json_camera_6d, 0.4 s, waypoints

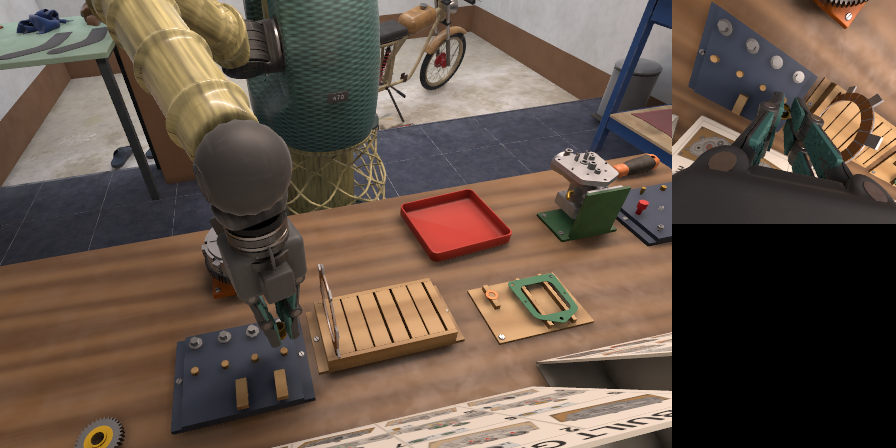R -74 122 539, 4 75 66, 88 -34 33, 12. Base. Camera 529, -4 -76 -65
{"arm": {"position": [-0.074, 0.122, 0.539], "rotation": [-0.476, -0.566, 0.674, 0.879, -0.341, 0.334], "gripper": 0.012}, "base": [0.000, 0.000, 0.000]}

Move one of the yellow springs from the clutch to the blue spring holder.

{"arm": {"position": [-0.074, 0.139, 0.552], "rotation": [-0.468, -0.560, 0.684, 0.883, -0.334, 0.330], "gripper": 0.008}, "base": [0.000, 0.000, 0.000]}
